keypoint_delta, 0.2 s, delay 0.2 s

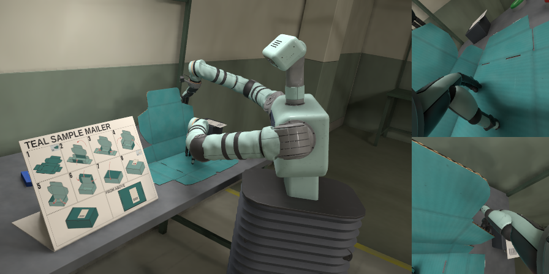R -19 477 1791, 13 93 -34, -32 37 87, 0, tips 54 80 67, 19 59 83, 4 60 88. L 21 647 1601, 0 100 2, 26 2 -97, 70, tips 12 2 104, 18 -80 105, 3 -81 105. Base. Camera 1441, 4 32 95, 99 -14 0

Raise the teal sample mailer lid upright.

R567489455503497493500501501t500500500i500500500m500499499 L498511501499499512506502483t502492501m499495501 B500500500
